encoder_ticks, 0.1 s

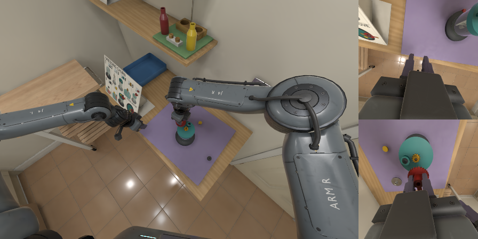R joints 105 -3 -121 79 -61 20 -69, 499 36 1085, 0 0 -100, -89 46 0, 23. L joints 95 60 -111 120 -57 -13 112, 455 247 1065, 26 -17 -95, -55 -83 0, 24. Torso joints 651. Base. Camera 221 8 1682, 43 6 -90, 13 -99 0
3240,2010,675,2951,1350,2275,1262,23,3129,2734,783,3411,1397,1899,3319,24,651,0,0,2048

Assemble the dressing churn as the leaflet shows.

3234,2009,671,2949,1354,2271,1261,0,3129,2734,783,3411,1398,1899,3319,24,651,0,0,2048
